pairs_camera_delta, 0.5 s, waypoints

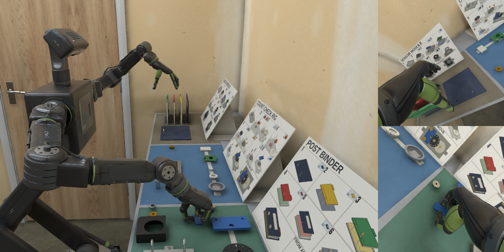R 26 296 910, -1 95 31, 98 -5 20, 7, tips 18 31 106, 18 62 108, 6 44 64, -10 41 57, -22 41 52. L -124 -205 1560, 0 95 32, -100 2 -5, 96, tips 15 12 123, 21 -106 124, 4 -106 125, -13 -107 122, -28 -104 102. Base. Camera 565, 1 -95 -32

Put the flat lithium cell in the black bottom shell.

R: position x=-7 y=-67 z=+0 rotation rx=+0.0 ry=+0.3 rz=+0.8 grip=-7 thumb thumb_x=+0 thumb_y=+4 thumb_z=-2 index index_x=+1 index_y=-6 index_z=-3 middle middle_x=+0 middle_y=+1 middle_z=-1 ring ring_x=-1 ring_y=+2 ring_z=-2 little little_x=+0 little_y=+0 little_z=+0 | L: position x=+0 y=+0 z=+0 rotation rx=-0.1 ry=+0.0 rz=+0.0 | base forward=+0 left=+0 turn_left=+0.0
